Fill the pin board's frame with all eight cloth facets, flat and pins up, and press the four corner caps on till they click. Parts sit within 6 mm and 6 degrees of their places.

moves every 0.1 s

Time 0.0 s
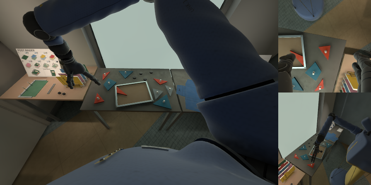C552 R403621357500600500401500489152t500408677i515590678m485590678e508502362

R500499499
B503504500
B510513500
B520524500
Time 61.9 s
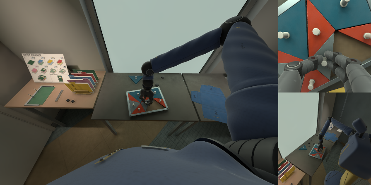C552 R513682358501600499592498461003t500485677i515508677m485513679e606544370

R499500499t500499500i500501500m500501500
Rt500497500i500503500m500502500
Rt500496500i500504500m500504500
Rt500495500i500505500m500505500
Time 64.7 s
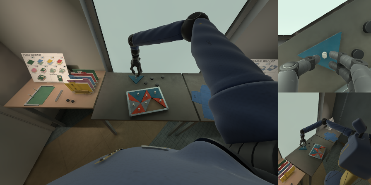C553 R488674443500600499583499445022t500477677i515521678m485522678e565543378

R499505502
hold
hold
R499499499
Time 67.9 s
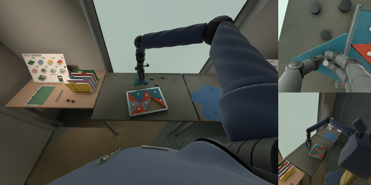C553 R500668417500600501524501403002t500488677i515509677m485516678e592545374

R518499458499543500500
R518499458499543500500
R517498459499543500500e529512490
R517499459499544500500
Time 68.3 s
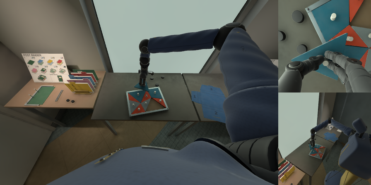C553 R508667400500600502462501408002t500488677i515509677m485516678e606550370

R517499460499544500500
R517499460499543500500e526511488
R517499461499542500500e525508488
R516499461499541500500e522500489
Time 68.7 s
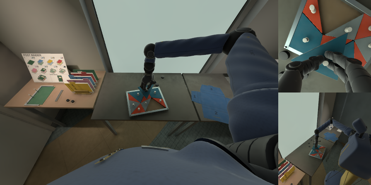C552 R516666384500600502415501448002t500488677i515509677m485516678e617553365

R517500460499540500500
R518497458499540500500e521484489
R519501454498540500500
R520499452499540501500
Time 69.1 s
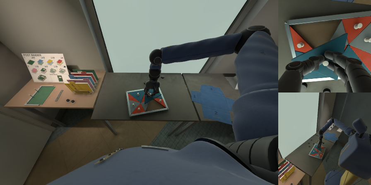C552 R523667368500600501400500497002t500488677i515509677m485516678e625550360

R522505450499536500500
R519512458499523500500
R512517472499510500500e499469500
R505517486e492467505
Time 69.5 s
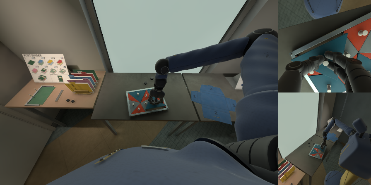C552 R530673351499600501405499532002t500488677i515509677m485516678e631552356

R501512495e495483503
R500507497
hold
hold
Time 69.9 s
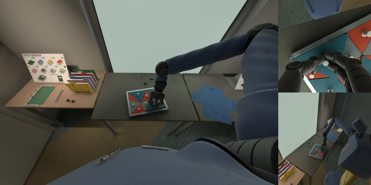C552 R531676350500600500405500533002t500488677i515509677m485516678e630548357

hold
R500501500502500502500
R501504501503500504500
R501506500
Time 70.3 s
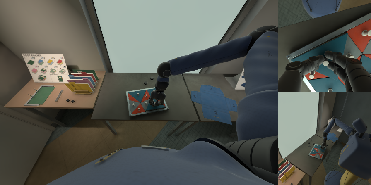C552 R532677351496600502406496532002t500488677i515509677m485516678e633549355

R500506499501500501500
R499506499
R499506499
R499505499
